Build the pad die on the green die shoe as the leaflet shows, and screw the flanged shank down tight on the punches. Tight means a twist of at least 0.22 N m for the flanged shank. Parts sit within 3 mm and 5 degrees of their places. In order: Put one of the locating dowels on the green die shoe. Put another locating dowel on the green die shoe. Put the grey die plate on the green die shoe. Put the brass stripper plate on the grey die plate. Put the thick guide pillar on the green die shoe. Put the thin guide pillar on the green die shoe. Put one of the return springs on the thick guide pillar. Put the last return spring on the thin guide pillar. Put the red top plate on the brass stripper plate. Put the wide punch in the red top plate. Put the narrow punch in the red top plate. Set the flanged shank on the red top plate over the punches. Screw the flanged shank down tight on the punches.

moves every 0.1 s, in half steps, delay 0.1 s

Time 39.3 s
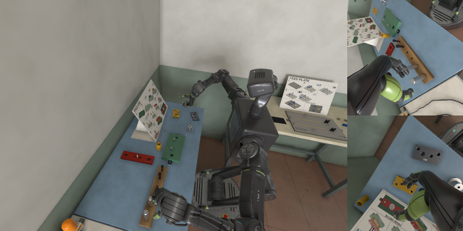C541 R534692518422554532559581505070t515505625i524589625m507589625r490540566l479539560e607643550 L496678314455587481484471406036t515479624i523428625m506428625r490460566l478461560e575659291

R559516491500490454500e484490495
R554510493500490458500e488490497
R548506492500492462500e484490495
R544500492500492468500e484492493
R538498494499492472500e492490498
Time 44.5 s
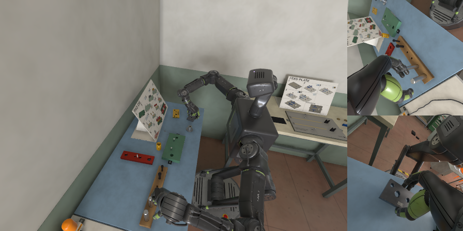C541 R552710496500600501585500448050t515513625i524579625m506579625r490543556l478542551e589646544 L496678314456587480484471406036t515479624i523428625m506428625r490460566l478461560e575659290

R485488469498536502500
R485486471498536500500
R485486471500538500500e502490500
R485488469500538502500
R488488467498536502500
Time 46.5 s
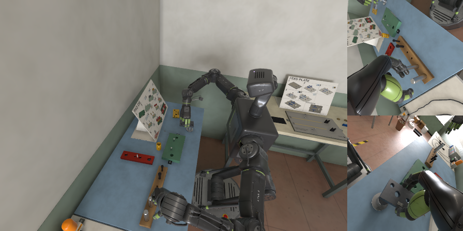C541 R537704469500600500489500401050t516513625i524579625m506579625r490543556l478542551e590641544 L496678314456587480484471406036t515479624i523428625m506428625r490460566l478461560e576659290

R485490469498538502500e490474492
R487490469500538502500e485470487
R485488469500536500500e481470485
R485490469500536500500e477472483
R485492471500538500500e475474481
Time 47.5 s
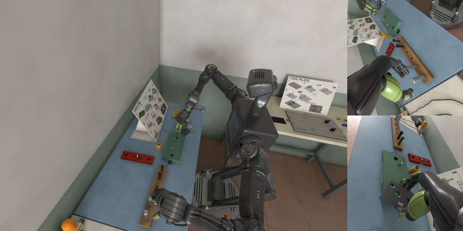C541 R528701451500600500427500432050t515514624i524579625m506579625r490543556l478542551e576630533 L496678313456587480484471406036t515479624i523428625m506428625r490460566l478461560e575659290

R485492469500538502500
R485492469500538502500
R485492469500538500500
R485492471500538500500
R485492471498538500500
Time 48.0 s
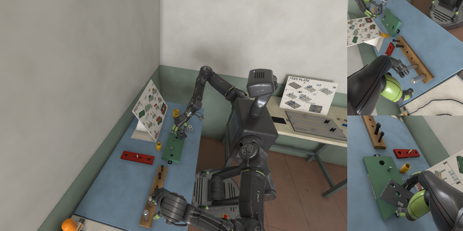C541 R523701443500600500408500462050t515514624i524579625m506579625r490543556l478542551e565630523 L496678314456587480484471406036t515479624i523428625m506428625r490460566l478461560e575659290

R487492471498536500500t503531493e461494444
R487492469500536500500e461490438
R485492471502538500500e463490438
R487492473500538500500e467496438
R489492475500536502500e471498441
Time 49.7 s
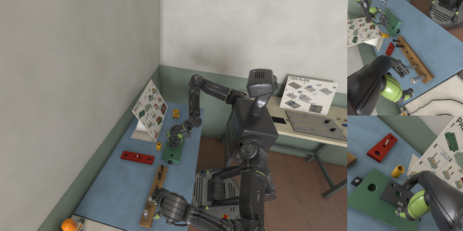C541 R516706428499600499403499522050t515514624i524579625m506579625r490543556l478542551e549633495 L496678313456587481484471406036t515479624i523428625m506428625r490460566l478461560e576659290

R504516502
R504514502
R504506500
R502498500
hold
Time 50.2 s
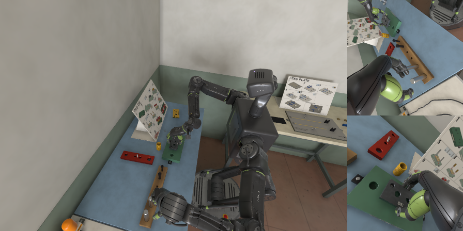C541 R516710428500600498403500523050t515514624i524579625m506579625r490543556l478542551e548636496 L496678314456587481484471406036t515479624i523428625m506428625r490460566l478461560e576659290

hold
R502506502
R504516502
R504520502
R502516500
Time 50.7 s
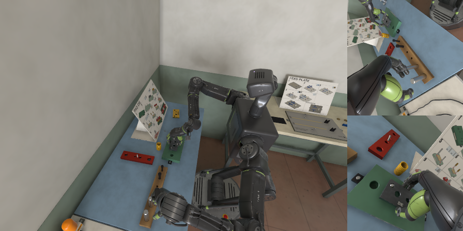C541 R516713428500600498403500522050t515514624i524579625m506579625r490543556l478542551e548638495 L496678314456587480484471406036t515479624i523428625m506428625r490460566l478461560e576659290

R502508500
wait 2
R502498502t501516498i499492499m500492498
Rt500499500i500499500m500499500
R502496502t500498500i500502500m500502500
R504492502t500496500i500504500m500504500
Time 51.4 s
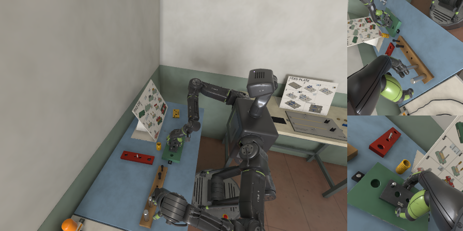C541 R516715428499600498403500523054t515511624i524580625m506580625r490543556l478542551e548639495 L496678313456587481484471406036t515479624i523428625m506428625r490460566l478461560e576659290

R504472502t500491500i500511500m500511500r500499502l500499501e504478502
R504450506500498502500t500491500i500511500m500511500r500496503l500499503e508468504
R503440522500498506500t500495500i500506500m500506500r500499505l500499503e515464523
R506446544501498512500r500499504l501498506e524462545
R508472576503496520500t500501500r500502505l500500503e533478568
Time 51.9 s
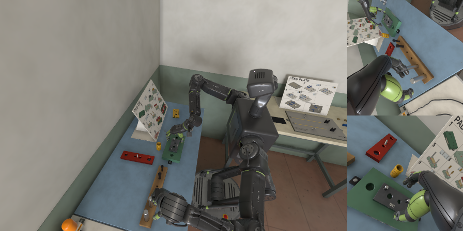C541 R516704432494600498402495521072t515503624i524590625m506590625r490541560l478540555e551631501 L496678313456587481484471406036t515479624i523428625m506428625r490460566l478461560e576659290

R511498599505494528500t500501500r500499505l500501503e540498584
R511508607505494530500r500499504l500500502e546512586
R513510607505494530500l501499503e556520591
R513512605503494530500r500500501
R513514603503494528500e585558600
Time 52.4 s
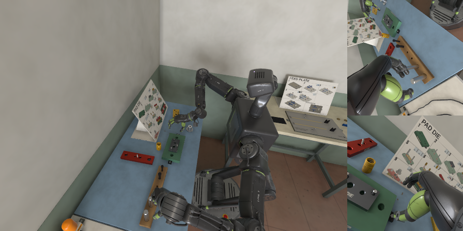C541 R517705461467594501407468515071t515504624i524590625m506590625r490540566l479539559e566635526 L496678314456587481484471406036t515479624i523428625m506428625r490460566l478461560e575659290

R511514603503492516500e611566603
R507516606504492502500e628552592
R503518606503494488500e623524570
R503518606501494476500e608504545
R501518604499494472500e595498533
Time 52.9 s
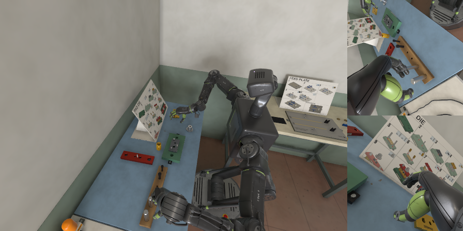C541 R519710489470595501405470508071t515504624i524590625m506590625r490540566l479539560e598645547 L496678314455587481484471406036t515479624i523428625m506428625r490460566l478461560e575659290

R501520602499494470500e575504522
R501520602501494470500
R501520598501494472500e536502508
R502516580501494478500
R503512558501496484500
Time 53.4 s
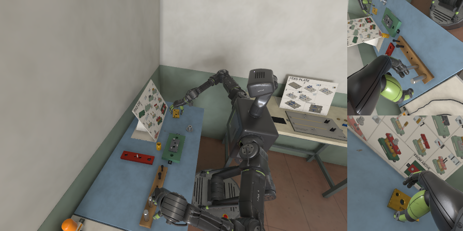C541 R520716514494600500400494503071t515504624i524590625m506590625r490540566l479539560e610646550 L496678314456587481484471406036t515479624i523428625m506428625r490460566l478461560e575659291

R501504530500498492500
hold
hold
hold
hold
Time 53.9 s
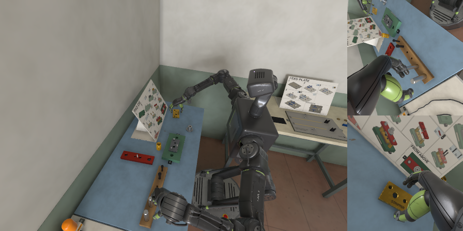C541 R520717519499600500400499502071t515504624i524590625m506590625r490540566l479539560e611645550 L496678314456587480484471406036t515479624i523428625m506428625r490460566l478461560e575659291

R502518504500498500500t500501500
R500534506t500506500i500497500m500497500r500500499l500500499
R500526504t500501500i499500500m500499500r500500501l500499500
Rt500507500i500496500m500496500r500500499l500500499
Rt500499500i500499500m500501500r500500501l500500501
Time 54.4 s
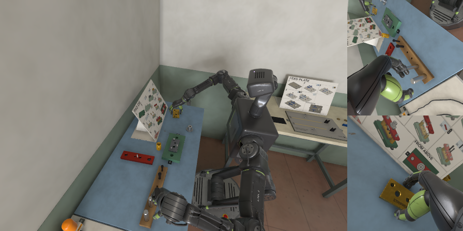C541 R520722520499600500400499501064t515508624i524587625m506587625r490540566l478539559e609647550 L496678314456587480484471406036t515479624i523428625m506428625r490460566l478461560e575659291

Ri500499500m500501500
Rt500504500i500495500m500495500
Rt500504500m500495500
hold
Rt500504500i500495500m500495500
Rt500504500i500495500m500495500
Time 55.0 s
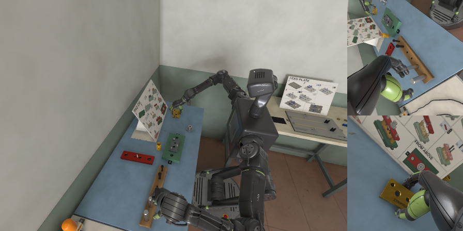C541 R520722520499600500400499501056t515511624i524582625m506583625r490540567l478539560e610647550 L496678314456587480484471406036t515479624i523428625m506428625r490460566l478461560e575659291

Rt500504500i500499500m500495500
Rt500501500m500499500
Rt501512499i499494499m500495499r500500498l501500498
Rt501523496i499488498m500490497r500500497l501500497
Rt502531493i499484497m500486496
R502494500i499485498r500500497l501500497
R502474496t502531493i499483498m499484497r500500497
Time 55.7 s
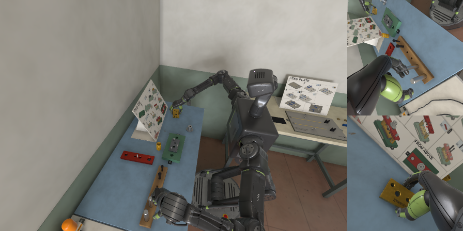C541 R520722520500600500400500501050t515514624i524579625m507580625r490540564l479539557e610647550 L496678314456587480484471406036t515479624i523428625m506428625r490460566l478461560e575659291

R501452486l501500498
R498444454500502500500r500500497l500500498
R498450420500506500500e464478492
R497460402500506500500t503531493r500500497l500500498e441476483
R497468398502506500500e433478481
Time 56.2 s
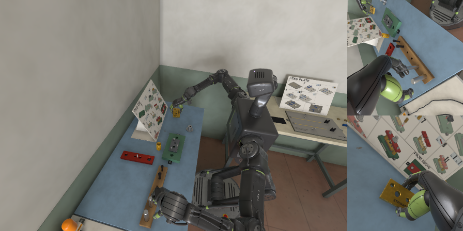C541 R520713511500600500400500503050t514514624i524579626m506579625r490540560l479539554e607644550 L496678314455587480484470406036t515479624i523428625m506428625r490460566l478461560e575659290

R497472398500508500500r500501498l500501498e425480474
R497472398500508500500e418480466
R499474398500506500500e414478456
R499476398500506500500r499501499l500501499e414478450
R499478400500506500500e413482438
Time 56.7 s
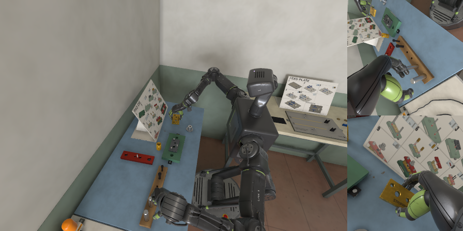C541 R518706482500600501400500510050t515514625i524579626m506579625r491541558l479540552e586638541 L496678314456587480484471406036t515479624i523428625m506428625r490460566l478461560e576659290

R499480398498506500500e415482430
R499484398498506500500r500501499l500501499e418484420
R499484398500508500500e420486410
R497484398500508502500e428490408
R499488398500506502500e437494403
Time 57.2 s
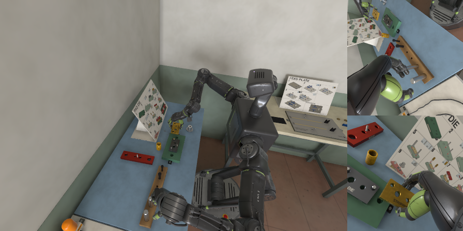C541 R517702451500600501401500517050t515514625i524579626m506579625r490542556l478542551e559633516 L496678314456587480484471406036t515479624i523428625m506428625r490460566l478461560e576659290

R499492402500506500500e445498399
R498498408500506500500e455502404
R501516440e471514435
R503532472498502500500e484524465
R502522494e493516486
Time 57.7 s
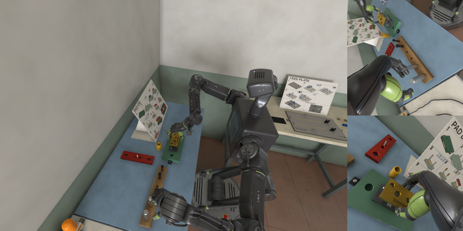C541 R516704428500600501402500522050t515514625i524579626m506579625r490542556l478542551e549636496 L496678313456587481484471406036t515479624i523428625m506428625r490460566l478461560e575659290

R502504502
hold
hold
R500500502498498500500
R500506502
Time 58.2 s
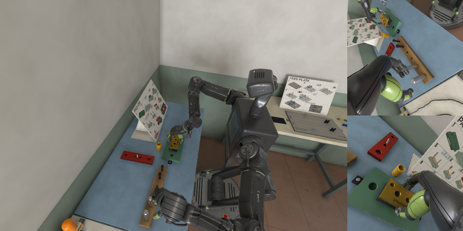C541 R516707427500600500402500522050t515514625i524579626m506579625r490542556l478542551e548637496 L496678314456587481484471406036t515479624i523428625m506428625r490460566l478461560e576659290

R500512504498500498500
R502514502
hold
hold
R502494502
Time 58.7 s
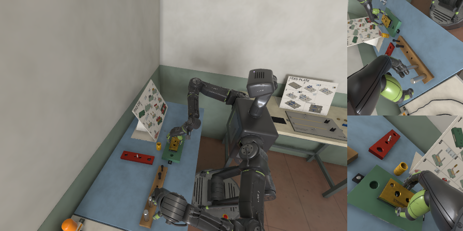C541 R516710428501600499402501522050t515514625i524579626m506579625r490542556l478542551e548639497 L496678314456587480484471406036t515479624i523428625m506428625r490460566l478461560e576659290

hold
hold
hold
R502504502
R502512500
hold
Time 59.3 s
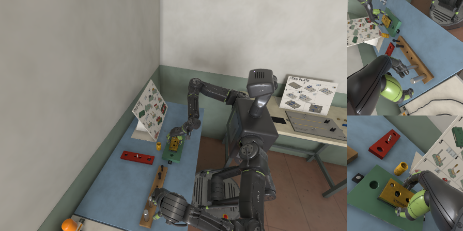C541 R516712428501600499402501522050t515514625i524579626m506579625r490542556l478542551e548640496 L496678314456587480484471406036t515479624i523428625m506428625r490460566l478461560e576659290

R502498502
hold
hold
R504498502t501516498i499492499m500492498 L494504504506502500500
Rt500499500i500499500m500499500 L482514505516504501500
R502496502t500498500i500502500m500502500 L472524507524506501500
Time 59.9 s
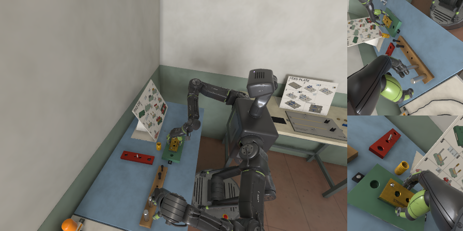C541 R516712428501600499402501522051t515513625i524579626m506579625r490542556l478542551e548641496 L495679314455588484483474405036t515479624i523428625m506428625r490460566l478461560e574661291

R502492500t500496500i500504500m500504500 L466530508528508503500
R502472502t500492500i500509500m500509500r500499502l500499501 L463534510532508504500
R502450504500498502500i500507500m500507500r500497503l501497503e506470504 L466540508530508503500
R501440518500496508500t500497500i500504500m500504500r500499506l500499504e513462517 L478550507520506503500
R500442532501492514500t500501500r500499504l500499503e520462535 L490558506510502500500
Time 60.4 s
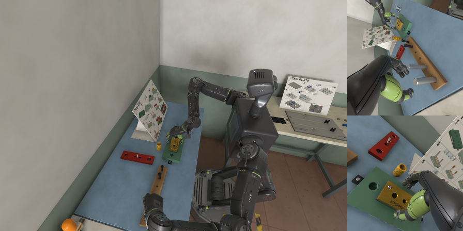C541 R515705428499600499402499521068t515504625i524587626m506587626r490540558l478540553e550635499 L485689316453588511476500403036t514479624i523428625m506428625r490460566l478461560e567670297

R498448548501486522500i500499500r500500503l501500506e529470553 L498556504504500500500
R495454560501484528500r500500502 L502546502
R495458566503482530500m500499500r500500502 L504526502
R495458564503482530500t500501500r500500502
R497460562503482530500r500500502
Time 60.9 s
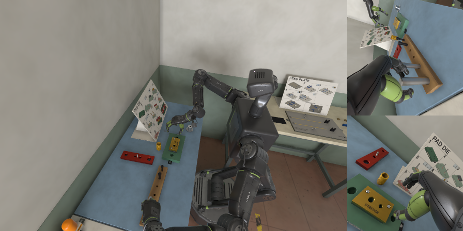C541 R513692443476597499403476507066t515506625i524587626m506587626r490540563l479540559e561629518 L484702317453587514476503403036t515479624i523428625m506428625r490460566l478461560e568674298

R501460564503482530500r500500502e566496575
R509458566503482524500
R517456569505482514500
R524452575510480498500
R534450580515478485500e619472558
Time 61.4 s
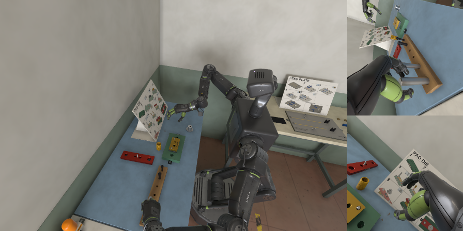C541 R514680461457590497410457489065t515507625i524587626m506587626r490540566l479540559e585628538 L484701317453587514476503403036t515479624i523428625m506428625r490460566l478461560e568674297

R542448578515478481500e618474544
R545448574515480481500 L502498500
R539458560513484485500
R530470543509488488500
R515486525506492492500
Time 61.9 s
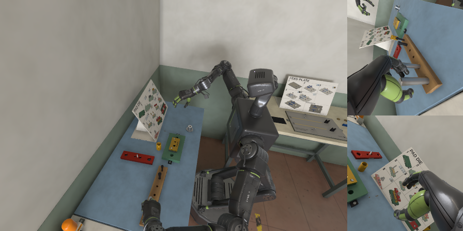C541 R524669479471596502409473469065t515507625i524587626m506587626r490540566l479540559e608626546 L484701317453587514476503403036t515479624i523428625m506428625r490460566l478461560e568674298

R506494508
hold
hold
hold
hold
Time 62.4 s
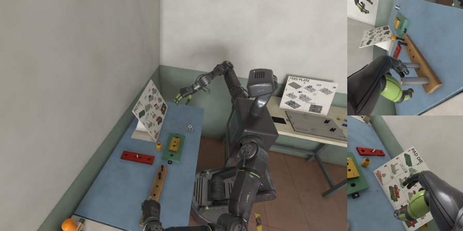C541 R526667482474596504409477465065t515507625i524587626m506587626r490540566l479540559e611627547 L484701317453587514476503403036t515479624i523428625m506428625r490460566l478461560e568674298

L504496502
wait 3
Lt500495500i500504500m500505500
hold
Li500504500
Lt500496500i500504500m500505500
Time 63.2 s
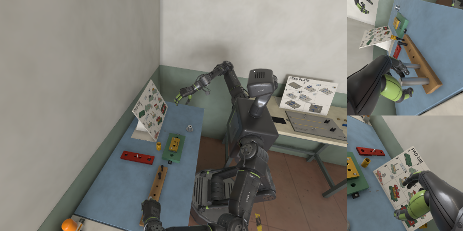C541 R526667482474596504409477466065t515507625i524587626m506587626r490540566l479540559e611627547 L484701317453587514476503403028t515475624i523431625m506432625r490460566l478461560e568674298

Lt500496500i500504500m500505500
Li500504500
Lt500496500i500505500m500505500
Lt500496500i500504500m500505500
Lt500496500i500505500m501500500
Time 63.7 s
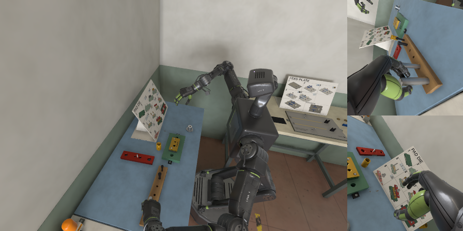C541 R526667482474596504409477466065t515507625i524587626m506587626r490540566l479540559e611627547 L484701317453587514476503403019t515471624i523437625m506437625r490460566l478461560e568674298

Lt500499500i500501500m500501500
Lt501493498i500503499m500504498l501500499
Lt501487496i499506498m499508497r500500497l501500497
L502492500m500507497
L504482500i499506498m500507497r500500497
L504472502t501487496i499507498m500508497r500500497l501499497
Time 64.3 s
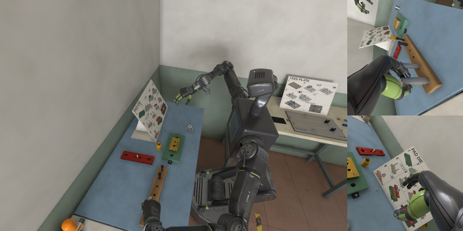C541 R526667482474596504409477466065t515507625i524587626m506587626r490540566l479540559e611627547 L484701317454588514476503403015t515469624i524439625m506439625r490460563l479461557e568673297

L504464502t501486496
L510458506t501484495i498508497m499509496r500500497
L519452515t501483495i498509497r500500497l500500498
L535460528l500500498
L552476543r499499497l500500498e558472467
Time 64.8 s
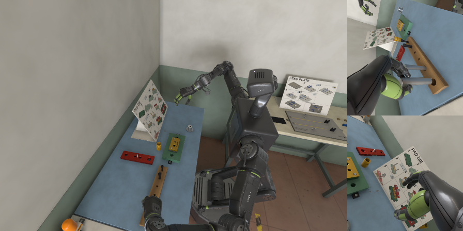C541 R526667482474596504409477466065t515507625i524587626m506587626r490540566l479540559e611627547 L486691319453587514476502403015t515469624i524439625m506439625r491460559l479460553e571670295

L564488551e572450459
L560492549
L548494544500500498500r500499499l500499499e543472482
L542496542e526514495
L544496542e522546503
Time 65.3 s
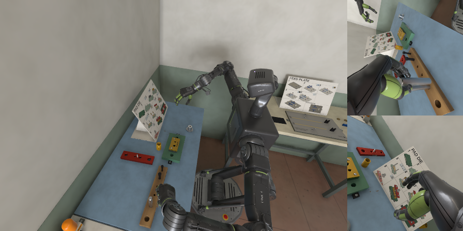C541 R526667481474596504409477466065t515507625i524587626m506587626r490540566l479540559e611627547 L500690330454588513476502403014t516469624i524439625m505439625r490459557l479460552e584661288

L549494558t500483494r500498499l500499499
L554492583500500498500
L547492598
L535494602
L518494587
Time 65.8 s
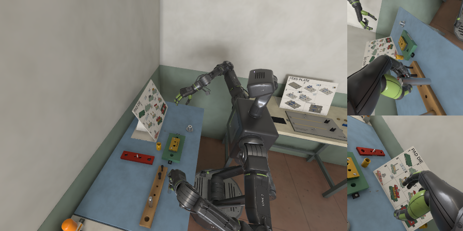C541 R526667481474596504409477466065t515507625i524587626m506587626r490540566l479540559e611627547 L512689349455588513476502403014t515468624i524439625m505439625r490457556l478458550e588669289

L507496566e476450497
L503496554502500498500e470488507
R502500500 L501496558e455542522
L498496580e430580545
L497496602500500500500e409582564
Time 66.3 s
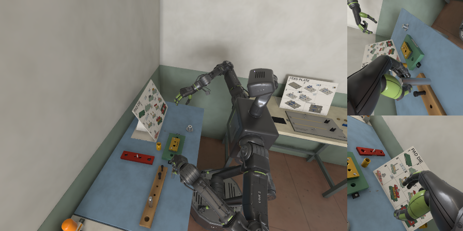C541 R526667482474596504409477466065t515507625i524587626m506587626r490540566l479540559e610627547 L515689370456589514476503403014t515468624i524439625m505439625r490457556l478458550e575671293

L495494612
L497494612500500498500
L499496610
L499500602
L501514572
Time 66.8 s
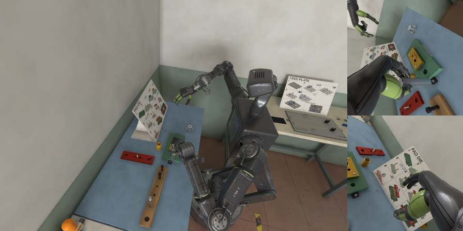C541 R526667482474596504409477466065t515507625i524587626m506587626r490540566l479540559e611627547 L514690401458590513476503403014t515468624i524439625m505439625r490457556l478458550e551684316

L500526538
L501520512
L504506500
L502498496500500500500t499484495
hold
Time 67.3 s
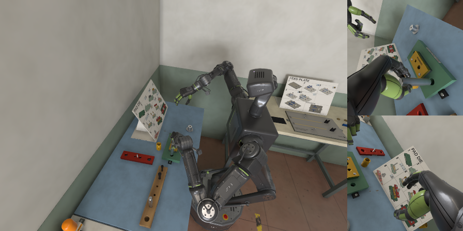C541 R526667482474596504409477466065t515507625i524587626m506587626r490540566l479540559e611627547 L514694409457589513476503403014t515468624i524439625m505439625r490457556l478458550e550687319

L502498500
L502504500498500498500
L500508500498500496500
L500512498
L502516498
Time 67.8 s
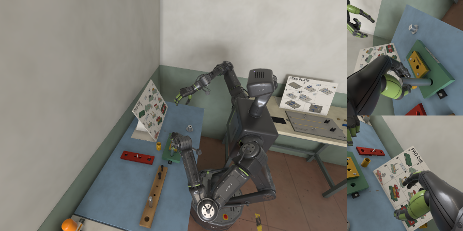C541 R526667482474596504409477466065t515507625i524587626m506587626r490540566l479540559e611627547 L513696409459590512476503403014t515469624i524440625m505439625r490457556l478458550e550687320

L502508498500500500500
L502500498
hold
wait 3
L502498496
hold
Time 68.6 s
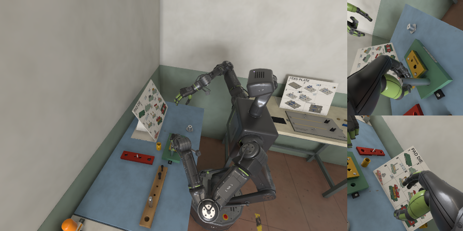C541 R526667482474596504409477466065t515507625i524587626m506587626r490540566l479540559e611627547 L513698409460591512476503403014t515469624i524440625m505439625r490457556l478458550e551688319

hold
hold
L500510498
L502522498
L502516498
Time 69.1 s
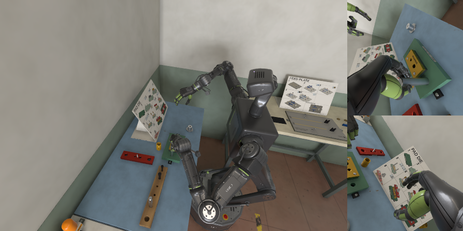C541 R526667482474596504409477466065t515507625i524587626m506587626r490540566l479540559e611627547 L513701408460591512476503403014t515469624i524440625m505439625r490457556l478458550e552689319

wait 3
Lt500491498i499504499m500504499
Lt500501500i500501500m500501500
Lt500502500i500498500m500498500
L502494498t500504500i500496500m500496500
L502472498t500507500i500491500m500491500r500501502l500501501
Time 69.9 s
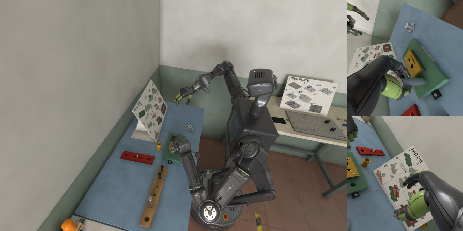C541 R526667482474596504409477466065t515507625i524587626m506587626r490540566l479540559e611627547 L513701408460591512476503403018t514471624i524438625m505438626r490457556l478458550e552689319

L502444498i500491500m501491500r500504504l500501503
L498420490500498500500t501504500i500494500m501495500r500501505l501502506
L495406478i500498500r500501503l501501504
L484420449500494502500r500499505
L476444421502492502500l500500502
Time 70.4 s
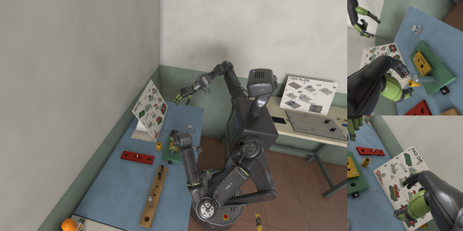C541 R526667482474596504409477466065t515507625i524587626m506587626r490540566l479540559e611627547 L512683405459590512477502403033t515477624i524429625m506429626r490459561l479460555e547680318

L471470402502490502500
L469486394500490502500r500500502
L467492394500490502500l500500502
L467494396500492502500
L467496398500492502500r500501501
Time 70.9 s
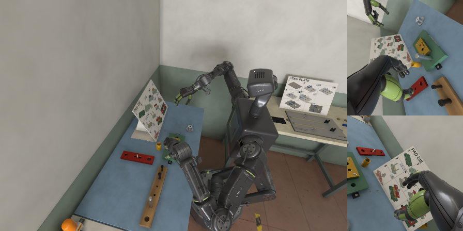C541 R526667482474596504409477466065t515507625i524587626m506587626r490540566l479540559e611627547 L503677378456589509486503401033t515477624i524430625m506429626r490459565l478460558e560673302

L467498398500490504500l501500501
L469502398500490504500
L469504396500492502500
L469508398500490502500
L471516402500490504500
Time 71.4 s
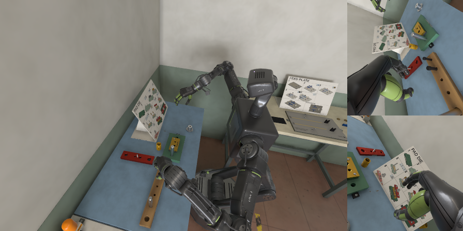C541 R526667482474596504409477466065t515507625i524587626m506587626r490540566l479540559e611627547 L493678349454588506495504400033t515477624i524430625m506429626r490460566l479461559e571668294

L474534419500492504500
L481554439500494502500
L490568465498496500500
L497572486498496500500
L502566498
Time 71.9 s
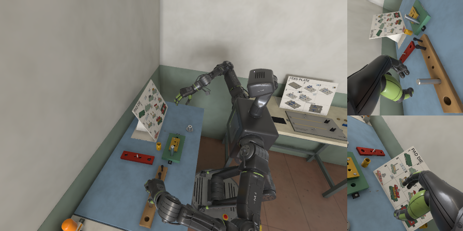C541 R526667482474596504409477466065t515507625i524587626m506587626r490540566l479540559e611627547 L487692332452588503500504400033t515477624i524430625m506429626r490460566l479461559e577671292

L504554500
L502530502
L502508502
hold
hold
